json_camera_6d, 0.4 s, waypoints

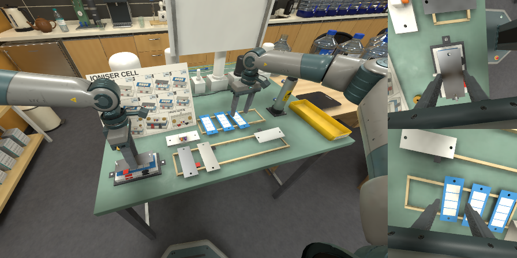R 230 -86 750, -1 70 71, -94 24 -24, 66. L -222 111 550, 4 78 63, 27 60 -75, 55. Base. Camera 1335, 0 -70 -71
{"right": {"position": [0.230, -0.086, 0.750], "rotation": [0.343, 0.670, -0.658, -0.939, 0.240, -0.245], "gripper": 0.066}, "left": {"position": [-0.222, 0.111, 0.550], "rotation": [0.961, -0.200, 0.189, 0.273, 0.599, -0.753], "gripper": 0.055}, "base": [0.000, 0.000, 0.000]}

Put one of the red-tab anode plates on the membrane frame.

{"right": {"position": [0.230, -0.086, 0.751], "rotation": [0.343, 0.670, -0.658, -0.939, 0.240, -0.245], "gripper": 0.066}, "left": {"position": [-0.222, 0.120, 0.556], "rotation": [0.961, -0.197, 0.197, 0.278, 0.683, -0.676], "gripper": 0.044}, "base": [0.000, 0.000, 0.000]}
